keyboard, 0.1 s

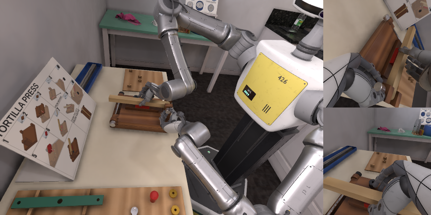R -17 545 624, -52 86 2, 1 -2 100, 40, tips 14 23 134, 25 79 135, 7 79 136, -11 44 70. L 117 557 572, -1 9 100, 64 -77 8, 17, tips 16 -35 134, 25 -68 135, 7 -68 135, -12 -47 60. Base. Camera 663, 10 68 73, 99 -15 0

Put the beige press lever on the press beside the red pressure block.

R> r6 w1 k2 e1 j1 x1 L> x15 thumb 0 1 1
